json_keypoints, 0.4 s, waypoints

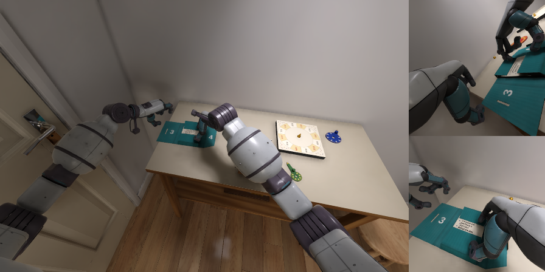R 737 162 27, -11 42 -90, 99 8 -9, 38, tips 22 18 144, 22 99 145, 8 55 93. L 792 348 44, 43 -14 -89, -71 55 -44, 38, tips 22 -18 143, 22 -98 145, 8 -54 93. Base. Head 11 49. Camera 190 15 640, 65 13 -75, 20 -98 0
{"right": {"points": [751.0, 111.8, 134.6, 708.2, 160.1, 29.3, 766.2, 164.6, 24.0], "thumb": [22.2, 17.8, 143.8], "index": [22.3, 98.5, 144.6], "middle": [8.4, 54.6, 93.1]}, "left": {"points": [739.9, 364.8, 150.5, 771.4, 363.7, 31.1, 812.6, 331.9, 56.3], "thumb": [22.2, -18.0, 143.4], "index": [22.3, -98.1, 144.9], "middle": [8.3, -54.3, 93.3]}, "base": [0.0, 0.0, 0.000], "head": [0.200, 0.850]}

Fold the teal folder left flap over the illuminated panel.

{"right": {"points": [753.7, 112.3, 124.4, 706.6, 160.0, 20.0, 769.1, 164.7, 13.0], "thumb": [22.1, 16.9, 143.7], "index": [19.3, 107.4, 146.4], "middle": [8.4, 54.6, 91.8]}, "left": {"points": [742.0, 359.4, 130.8, 772.4, 357.8, 11.2, 813.9, 326.1, 36.2], "thumb": [21.9, -17.9, 143.4], "index": [22.5, -97.9, 144.7], "middle": [8.3, -54.3, 92.8]}, "base": [-0.1, -0.1, 0.000], "head": [0.194, 0.849]}
